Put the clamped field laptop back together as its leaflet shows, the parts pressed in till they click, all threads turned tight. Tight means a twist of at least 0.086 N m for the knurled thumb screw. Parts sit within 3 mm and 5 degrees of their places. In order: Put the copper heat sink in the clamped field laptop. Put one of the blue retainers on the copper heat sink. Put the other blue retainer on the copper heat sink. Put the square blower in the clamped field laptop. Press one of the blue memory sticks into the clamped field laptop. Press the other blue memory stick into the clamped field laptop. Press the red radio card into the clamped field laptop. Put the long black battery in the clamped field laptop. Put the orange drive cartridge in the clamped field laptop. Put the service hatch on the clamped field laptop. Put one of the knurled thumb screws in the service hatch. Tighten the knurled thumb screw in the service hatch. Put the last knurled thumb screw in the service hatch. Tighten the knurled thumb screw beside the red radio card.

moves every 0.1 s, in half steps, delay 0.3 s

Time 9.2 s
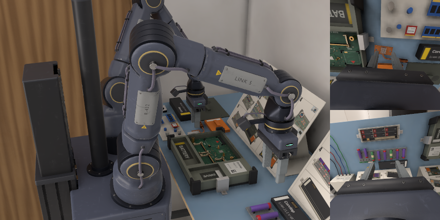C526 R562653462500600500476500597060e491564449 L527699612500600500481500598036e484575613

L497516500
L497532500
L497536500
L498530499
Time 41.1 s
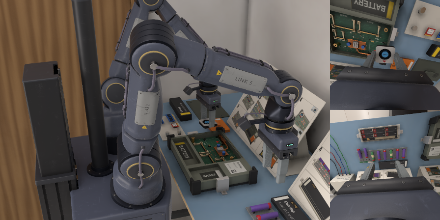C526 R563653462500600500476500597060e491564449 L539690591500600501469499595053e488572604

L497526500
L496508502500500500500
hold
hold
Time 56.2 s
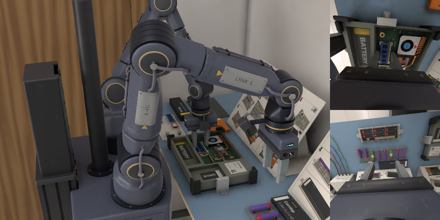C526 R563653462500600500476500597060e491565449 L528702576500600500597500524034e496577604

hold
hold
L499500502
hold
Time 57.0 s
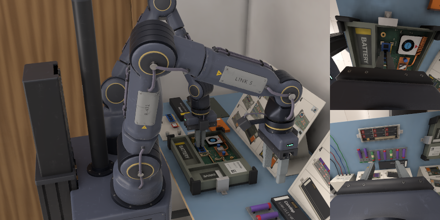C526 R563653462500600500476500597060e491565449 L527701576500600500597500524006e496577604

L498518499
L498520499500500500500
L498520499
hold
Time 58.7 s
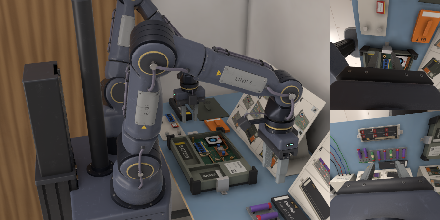C526 R562653462500600500476500597060e491565449 L516686604500600500597500524035e464568612

L456510607
L458514601
L463524587
L472532566
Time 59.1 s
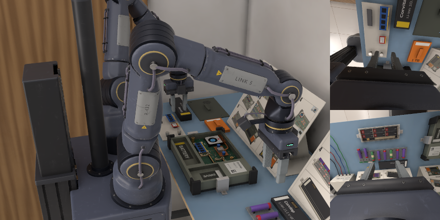C526 R563653462500600500476500597060e491565449 L508687628500600500597500524035e459569614

L482538540
L491536516
L497522503
hold
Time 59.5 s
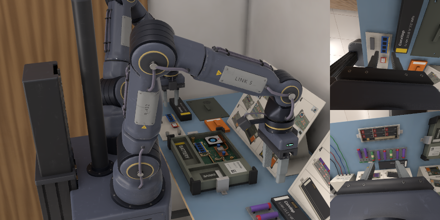C526 R563653462500600500476500597060e491565449 L501693645500600500597500524035e461573620

hold
hold
hold
hold
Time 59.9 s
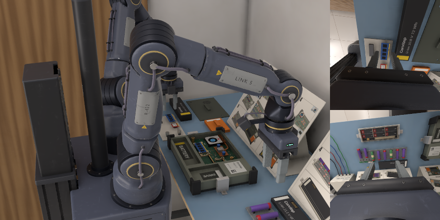C526 R563653462500600500476500597060e491565449 L500697646500600500597500524035e463574622

hold
L500498500
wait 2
L498500499
hold
L498508499
L498522499
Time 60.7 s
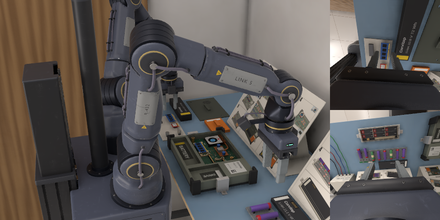C526 R563653462500600500476500597060e491565449 L501697646500600500597500524035e463574622

L497532497
L498534499
L498528499
L498522499
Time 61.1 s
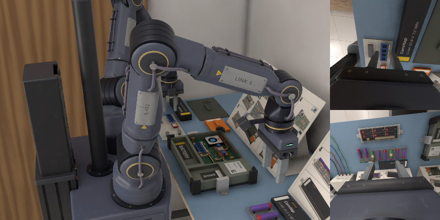C526 R563653462500600500476500597060e491565449 L501701646500600500597500524035e465576624

L498516499
L498510499
hold
hold
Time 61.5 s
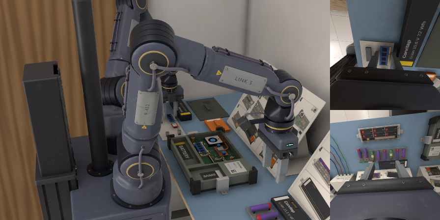C526 R562653462500600500476500597060e491565449 L501707646500600500597500524035e468579627

L497498500500500500465
hold
hold
hold
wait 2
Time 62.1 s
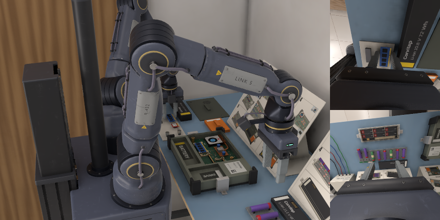C526 R562653462500600500476500597060e491565449 L501707646500600500597500524035e469579628

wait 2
L498470499
L501440496
L506418481
L513418461
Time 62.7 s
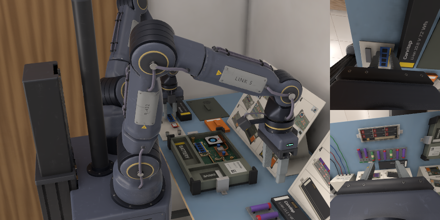C526 R563653462500600500476500597060e491565449 L501705646500600500597500524029e468578626

L523440427
L536462399
L541480385
L542488383
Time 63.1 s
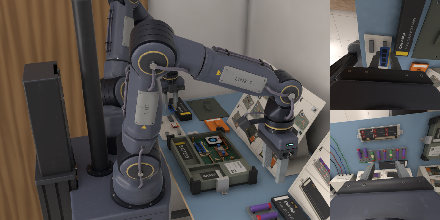C526 R562653462500600500476500597060e491565449 L503691640500600501597500524029e460570616

L540494382
L542496383
L543498382
L542502380
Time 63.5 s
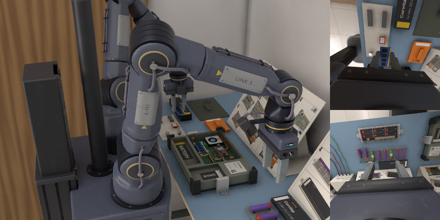C526 R563653462500600500476500597060e491565449 L512687616500600501597500524029e462568612

L542504380
L542506380
L539510386
L540516389
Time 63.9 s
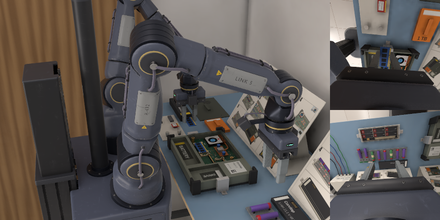C526 R563653462500600500476500597060e491565449 L521687590499600501597500524029e475569609

L532526407
L527536426
L515544458
L505542485
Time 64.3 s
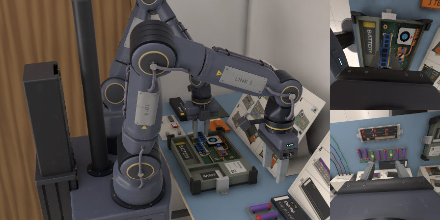C526 R563653462500600500476500597060e491565449 L529690566499600501597500524029e493573600

L498528499
hold
hold
hold
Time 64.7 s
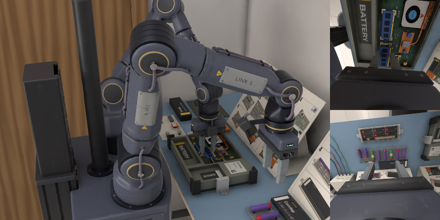C526 R563653462500600500476500597060e491565449 L532699558500600500597500524029e502577594

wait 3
L499498502
hold
hold
L499510502
L496520502
L497522500
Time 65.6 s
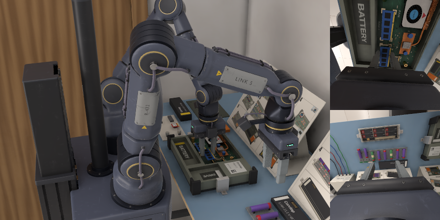C526 R563653462500600500476500597060e491565449 L532699559500600500597500524029e502577594

L497518500
L499512502
L499506502
hold
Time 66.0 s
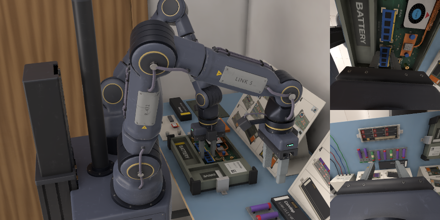C526 R563653462500600500476500597060e491565449 L532703559500600500597500524029e505579593

hold
hold
L497504500500500500510
L497504500500500500506
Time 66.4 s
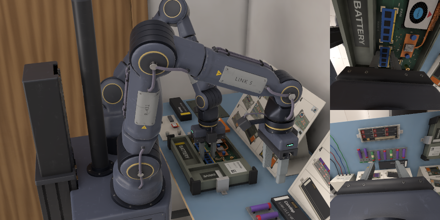C526 R563653462500600500476500597060e491564449 L532704559500600500597500524029e506580593

hold
L499502502
hold
hold
hold
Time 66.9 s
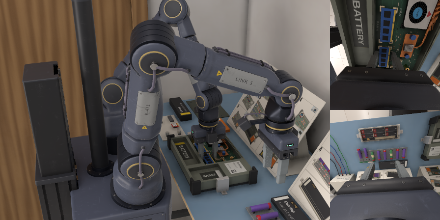C526 R563653462500600500476500597060e491565449 L532704559500600500597500524035e506580593

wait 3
L498490499
L498482499
L499484492
L497492485
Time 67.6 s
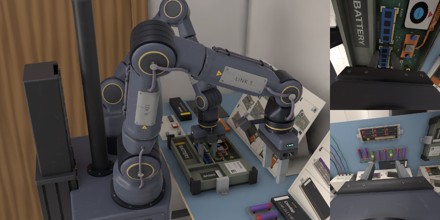C526 R563653462500600500476500597060e491565449 L532704559500600500597500524035e506579593

L498496487
hold
L495498496500500500474
hold
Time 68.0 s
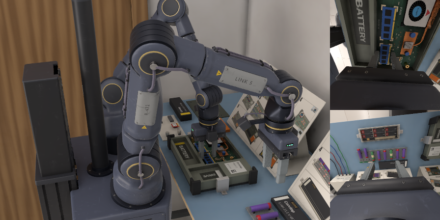C526 R563653462500600500476500597060e491565449 L532701557500600500597500524034e505578592

hold
hold
hold
hold
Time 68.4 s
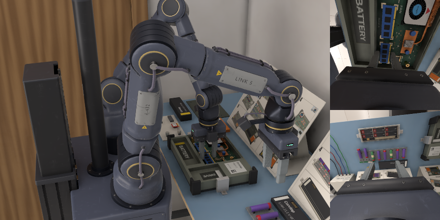C526 R563653462500600500476500597060e491565449 L532701556500600501597500524018e505578592

L499502502
L499506502
L499510502
L497514500
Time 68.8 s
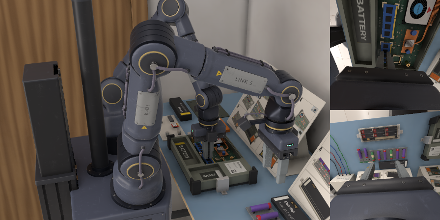C526 R563653462500600500476500597060e491565449 L532701556500600501597500524006e505579592

L497514500
L497520500
L497520500
hold
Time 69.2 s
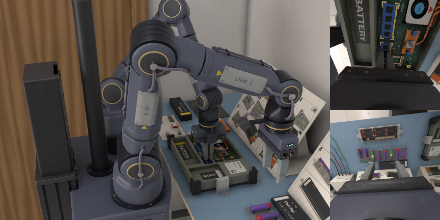C526 R562653462500600500476500597060e491564449 L532703556500600501597500524006e506579591

L497520500499500502500
hold
hold
L497494500
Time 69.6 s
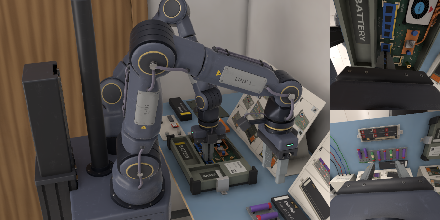C526 R562653462500600500476500597060e491564449 L532703556500600501597500524006e506579591

L497466503500500500529
L493436515503500500500
L481424534507500501500
L470438566513500503500
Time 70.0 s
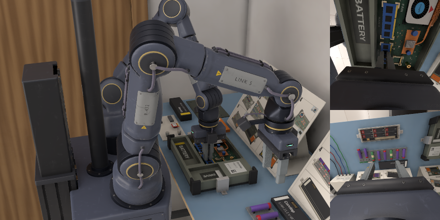C526 R563653462500600500476500597060e491565449 L532701556500600500597500524006e504578593

L461462595516500506500
L456478613519500506500
L455488614522500505500
L452494617526500506500
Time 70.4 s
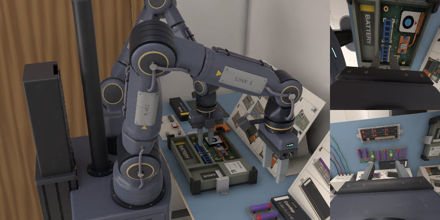C526 R562653462500600501476499597060e491565449 L528688567498600507597500524035e489571599

L454496616526500506500
L452498617526500506500
L452502617525498505500
L455508611522500505500
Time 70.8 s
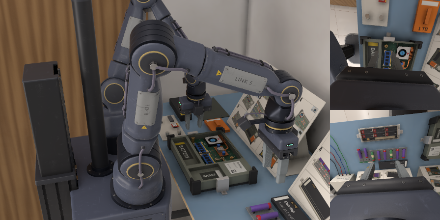C526 R563653462500600501476500597060e491565449 L518686594494597525597500524035e479568603

L459514607519500506500
L464522588516500503500
L471530570513500503500
L483536541509500502500
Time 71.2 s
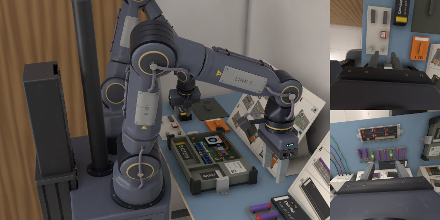C526 R562653462500600500476500597060e491565449 L510687615490592538597500524035e474568607

L492538519
L496524505
hold
hold
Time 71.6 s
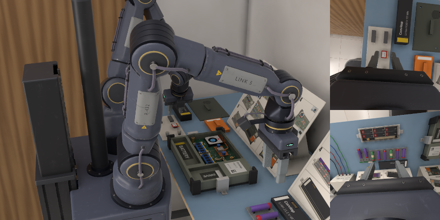C526 R563653462500600500476500597060e491565449 L505694628488589545597501525035e481571609

hold
L500516500
L500530500
L497536500
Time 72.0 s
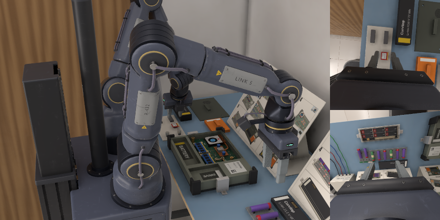C526 R562653462500600500476500597060e491565449 L505696628488589545597500525035e482572609

L498532499501500498500e536524513
L498526499
L498520499
L497512500
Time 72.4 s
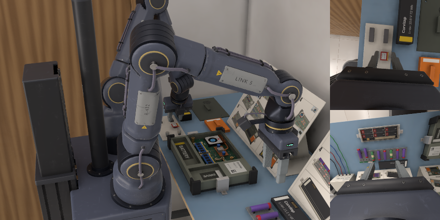C526 R563653462500600500476500597060e491564449 L505702628488588545597500525035e490576611

L497506500
hold
hold
L500498500500500500465
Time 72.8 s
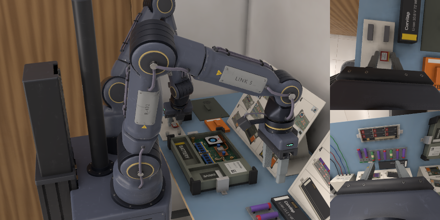C526 R563653462500600500476500597060e491564449 L505706628489588546597500524035e493579612

hold
hold
hold
hold
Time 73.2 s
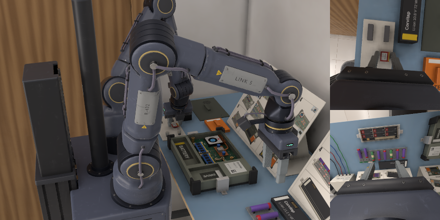C526 R563653462500600500476500597060e491564449 L505706628489588545597500524035e493579612

hold
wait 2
L498470499
L500438497
L506418481
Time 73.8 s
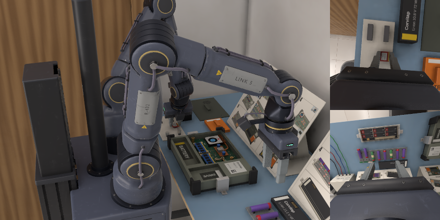C526 R563653462500600500476500597060e491564449 L505705628488588545597500525026e493579612

L517418462
L536438431
L551464404
L560482390
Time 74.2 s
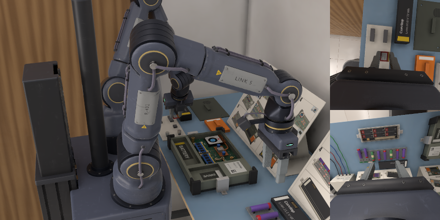C526 R562653462500600500476500597060e491564449 L507691624489588545597499524026e478570608

L561490386
L559496385
L560498383
L559502385
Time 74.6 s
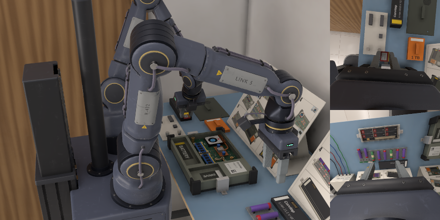C526 R563653462500600500476500597060e491564449 L519685602489588546597500524026e487570600

L558506389
L558512389
L556516395
L547526408
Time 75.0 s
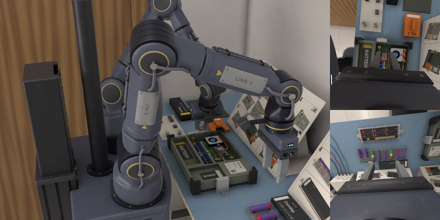C526 R563653462500600500476500597060e491564449 L532686577488588546597500525026e502575588

L537538429
L521546460
L506544487
L500528500
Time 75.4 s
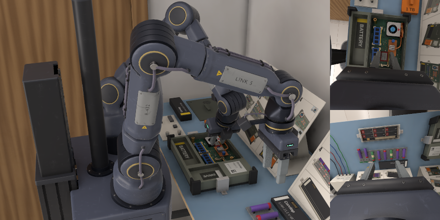C526 R563653462500600500476500597060e491564449 L542691557488588546597500525026e514585574

L497508503
hold
hold
L499510502
